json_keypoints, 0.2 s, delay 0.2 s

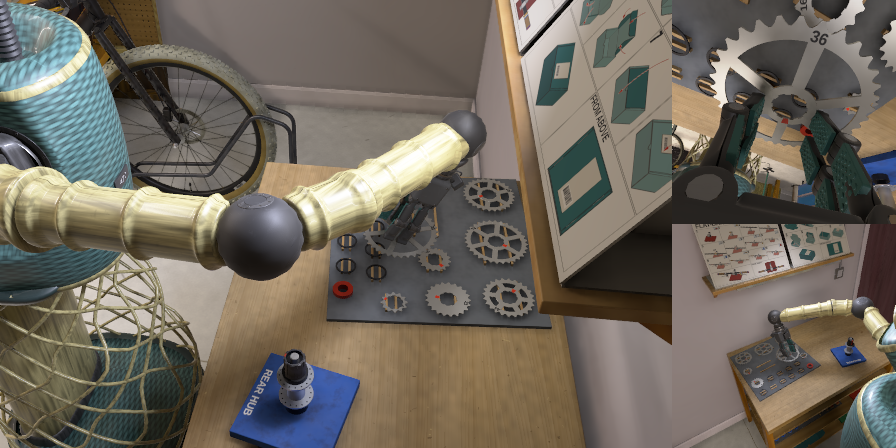R 737 29 118, -44 -12 -89, 27 -96 -1, 50. Camera 766 -997 1044, -10 73 -67, 99 15 1
{"arm": {"points": [790.5, 43.5, 224.9, 727.9, 62.6, 118.5, 746.7, -4.3, 118.1]}}

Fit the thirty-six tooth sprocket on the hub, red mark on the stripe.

{"arm": {"points": [758.7, -56.5, 254.2, 698.4, -33.4, 148.4, 707.6, -94.6, 147.9]}}
